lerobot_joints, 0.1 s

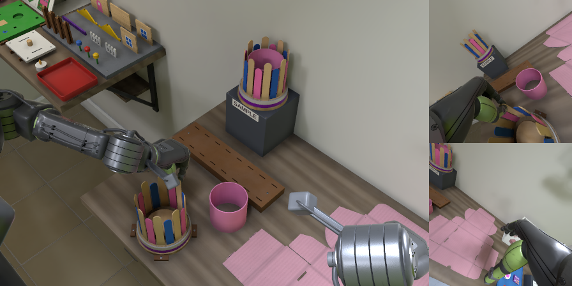R joints 91 66 -52 111 -101 98 -140, 453 -319 399, 0 0 -100, 100 0 0, 96, tips 15 -12 123, 21 106 124, 4 106 125, -13 107 122, -28 104 102. L joints 69 45 -79 119 33 -85 80, 495 155 155, 10 1 -100, -99 -11 -10, 0, tips 15 -39 124, 17 -50 125, 7 -45 63, -10 -42 56, -22 -42 52. Torso joints 427. Base. Camera 72 -393 1015, 48 49 -73, 71 -70 0
{"right_j1.pos": 90.8, "right_j2.pos": 66.3, "right_j3.pos": -52.4, "right_j4.pos": 111.3, "right_j5.pos": -101.5, "right_j6.pos": 98.4, "right_j7.pos": -140.4, "right_grip.pos": 100, "right_thumb_x.pos": 15.0, "right_thumb_y.pos": -12.0, "right_thumb_z.pos": 123.1, "right_index_x.pos": 21.1, "right_index_y.pos": 105.6, "right_index_z.pos": 124.2, "right_middle_x.pos": 4.0, "right_middle_y.pos": 106.3, "right_middle_z.pos": 125.3, "right_ring_x.pos": -12.5, "right_ring_y.pos": 106.7, "right_ring_z.pos": 121.6, "right_little_x.pos": -28.1, "right_little_y.pos": 104.4, "right_little_z.pos": 102.2, "left_j1.pos": 69.4, "left_j2.pos": 44.9, "left_j3.pos": -79.4, "left_j4.pos": 119.4, "left_j5.pos": 33.5, "left_j6.pos": -85.4, "left_j7.pos": 79.5, "left_grip.pos": 0, "left_thumb_x.pos": 15.3, "left_thumb_y.pos": -38.5, "left_thumb_z.pos": 123.8, "left_index_x.pos": 17.0, "left_index_y.pos": -50.4, "left_index_z.pos": 125.2, "left_middle_x.pos": 6.6, "left_middle_y.pos": -44.9, "left_middle_z.pos": 62.7, "left_ring_x.pos": -10.5, "left_ring_y.pos": -42.1, "left_ring_z.pos": 56.4, "left_little_x.pos": -22.0, "left_little_y.pos": -41.7, "left_little_z.pos": 51.5, "t1.pos": 427.5, "forward.pos": 0.0, "left.pos": 0.0, "turn_left.pos": 0.0}

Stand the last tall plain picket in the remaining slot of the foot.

{"right_j1.pos": 90.8, "right_j2.pos": 66.2, "right_j3.pos": -52.5, "right_j4.pos": 111.3, "right_j5.pos": -101.5, "right_j6.pos": 98.4, "right_j7.pos": -140.4, "right_grip.pos": 100, "right_thumb_x.pos": 14.9, "right_thumb_y.pos": -12.0, "right_thumb_z.pos": 123.1, "right_index_x.pos": 21.1, "right_index_y.pos": 105.6, "right_index_z.pos": 124.3, "right_middle_x.pos": 3.9, "right_middle_y.pos": 106.3, "right_middle_z.pos": 125.3, "right_ring_x.pos": -12.6, "right_ring_y.pos": 106.7, "right_ring_z.pos": 121.6, "right_little_x.pos": -28.2, "right_little_y.pos": 104.3, "right_little_z.pos": 102.2, "left_j1.pos": 68.8, "left_j2.pos": 44.8, "left_j3.pos": -79.7, "left_j4.pos": 119.2, "left_j5.pos": 32.8, "left_j6.pos": -85.0, "left_j7.pos": 79.7, "left_grip.pos": 0, "left_thumb_x.pos": 16.3, "left_thumb_y.pos": -48.0, "left_thumb_z.pos": 120.8, "left_index_x.pos": 18.5, "left_index_y.pos": -41.7, "left_index_z.pos": 122.2, "left_middle_x.pos": 6.6, "left_middle_y.pos": -45.0, "left_middle_z.pos": 62.6, "left_ring_x.pos": -10.7, "left_ring_y.pos": -42.3, "left_ring_z.pos": 56.3, "left_little_x.pos": -21.3, "left_little_y.pos": -40.8, "left_little_z.pos": 52.2, "t1.pos": 427.4, "forward.pos": 0.0, "left.pos": 0.1, "turn_left.pos": 0.0}
